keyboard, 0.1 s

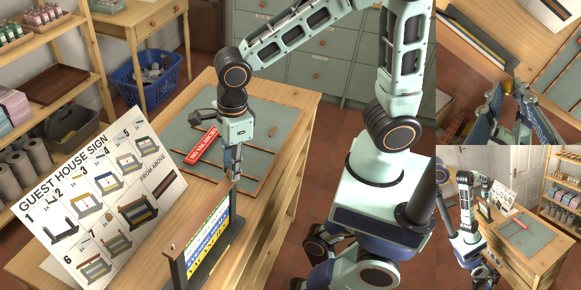R 25 644 637, 0 100 0, -39 1 92, 24. Base. Camera 860, -1 66 75, 100 1 0

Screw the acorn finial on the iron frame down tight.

> x10
